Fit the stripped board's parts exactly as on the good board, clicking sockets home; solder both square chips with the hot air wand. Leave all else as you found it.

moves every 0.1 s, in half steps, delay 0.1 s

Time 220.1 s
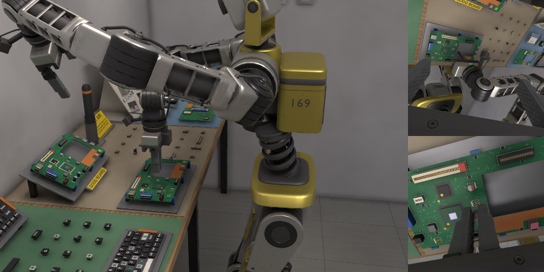C524 R468664558500600500517500599007e477604630 L424583525518583552498448585110e471556457

hold
hold
R500500500500500500500
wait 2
R500510502500504500500
R500522502500508500500
R500526502
R500522500
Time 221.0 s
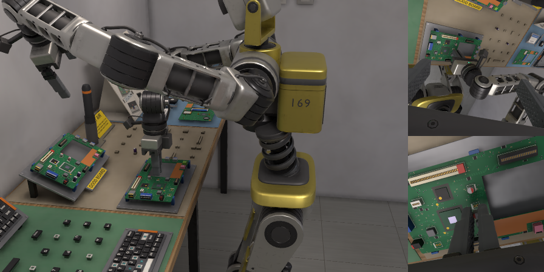C524 R468668559500600500520500598007e477605630 L424583525518583552498447585110e471556457

R500516498
R500512498
R500508500
R500506500
R500504500
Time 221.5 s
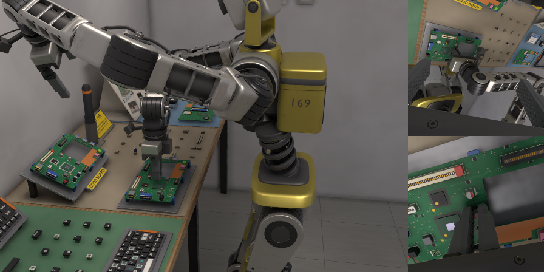C524 R468671558500600500520500598007e477607629 L424583525518583552498447585110e471556457

hold
hold
R500500500500502500507
hold
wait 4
R500490500
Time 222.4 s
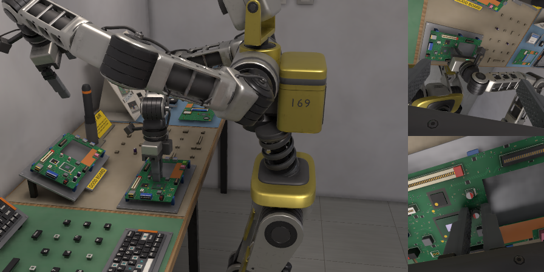C524 R468671558500600500521500598014e477607629 L424583525518583552498447585110e471556457

R499478504500500500510
R493470517
R484472536500498500500
R468484568
R457496598500498500500
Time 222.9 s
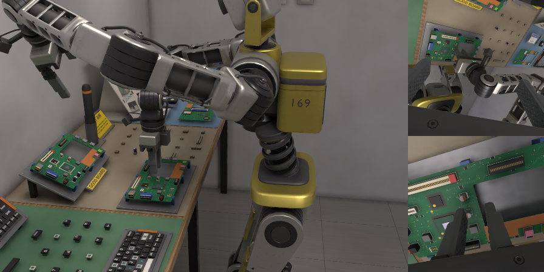C524 R465665564500600500520500598024e478604633 L424583525518583552498447585110e471556457

R448500617
R445500625500496500500
R445504627
R445508625500498500500
R448516615500498500500
